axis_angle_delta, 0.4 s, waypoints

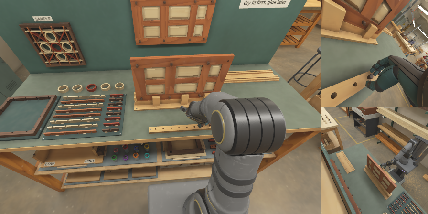R 428 -98 883, 0 0 -100, 49 -87 0, 23, tips 12 21 104, 20 57 105, 5 57 105. Base. Head -5 48. Camera 18 152 1493, 67 -6 -74, -9 -100 0

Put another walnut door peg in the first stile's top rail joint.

position: 0.0 0.0 0.0; gripper: 1.3; thumb: 0.0 0.5 0.1; index: 0.0 -0.7 0.0; middle: 0.0 -0.6 0.1
base: 0.0 0.1 0.0
head: -0.1 0.0
